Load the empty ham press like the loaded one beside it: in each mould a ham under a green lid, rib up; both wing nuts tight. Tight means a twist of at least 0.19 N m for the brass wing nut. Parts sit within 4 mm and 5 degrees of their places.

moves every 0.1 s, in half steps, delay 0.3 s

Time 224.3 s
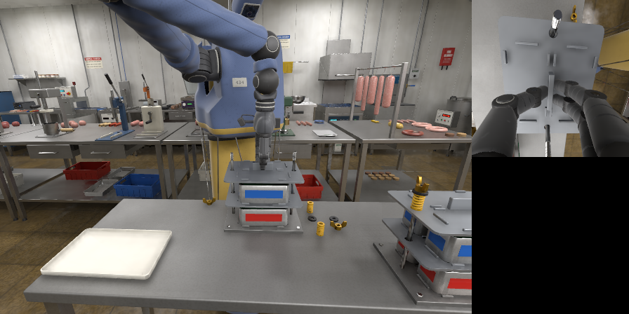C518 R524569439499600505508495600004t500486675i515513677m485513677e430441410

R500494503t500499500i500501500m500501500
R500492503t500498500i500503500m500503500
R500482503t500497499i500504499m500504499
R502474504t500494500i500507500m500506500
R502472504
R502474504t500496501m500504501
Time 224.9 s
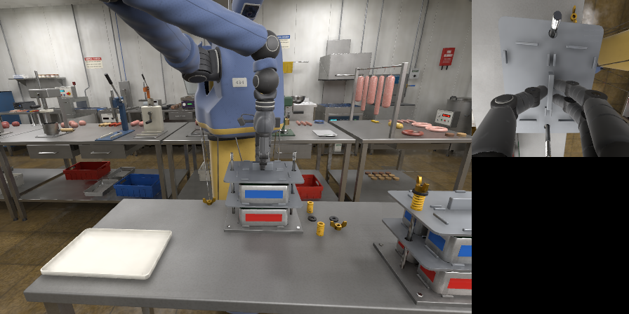C518 R524569439499600505508495600009t500484676i515515678m485515678e429441410

hold
R503492502
Rt500499500m500501500
hold
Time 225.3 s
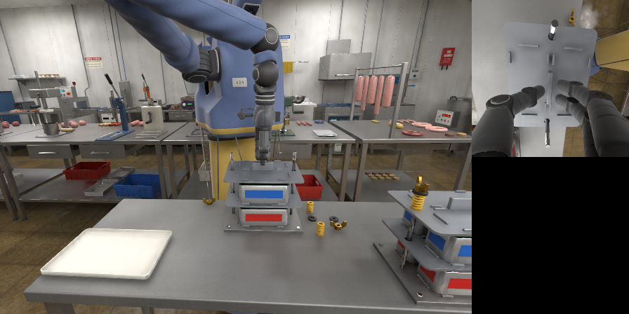C518 R524564439499600505508495600020t500478676i515521678m485520678e428438412

R502494501t500496500i500504500m500504500
R507474498t500495500i500505500m500505500e490484507
R514454491m500505500e495470514
R533444469e504468511
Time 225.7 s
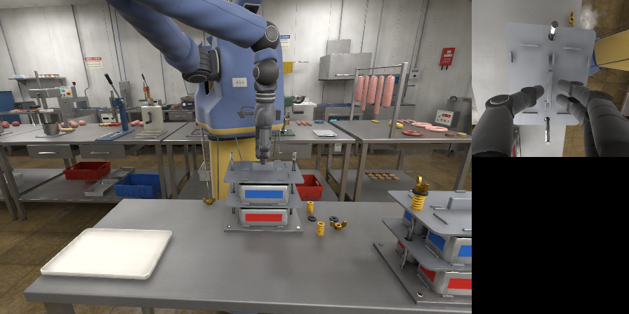C518 R524563439499600505508495600024t500476676i515522678m485522678e428437412

R551448451t500499500e524474505
R570464439499496502500e550482497
R581484441500492503500e574492490
R591504451500486503500e594502487
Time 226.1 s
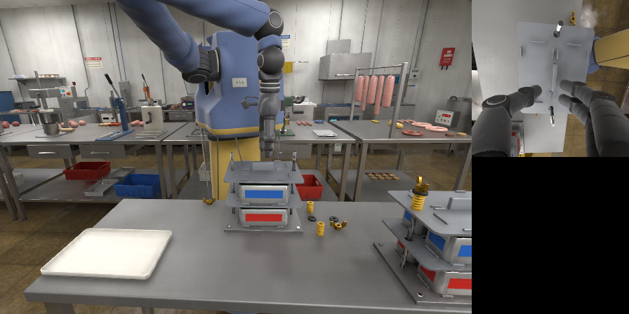C518 R531553433499600505508495600032t500472676i515526678m485527678e431430414

R596520461499482504500
R594532470499478504500
R592542476499478504500
R583558479499476504500
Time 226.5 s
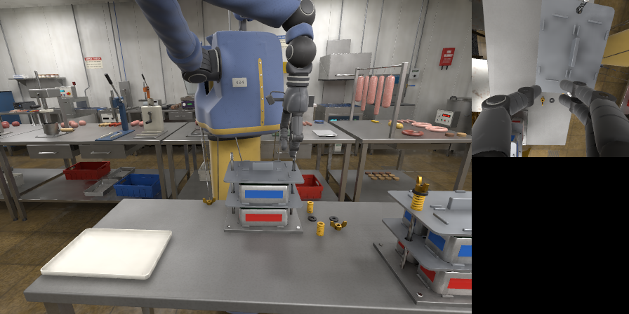C518 R549553421496600506498494600032t500472676i515526678m485527678e451430412

R570572479499474504500e605538496
R547588483498474506500e588544495
R530598487498476506500e575554493
R512602491498478503500e554560490
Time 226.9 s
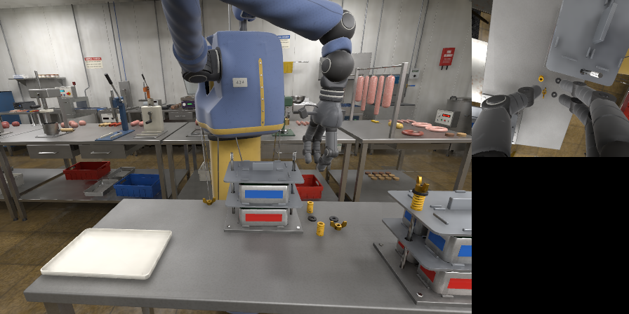C518 R565563416491599506484493598032t500472676i515526678m485527678e469434411

R500604493498478503500
R495600496498480503500
R497592498498484503500
R498572499498488503500
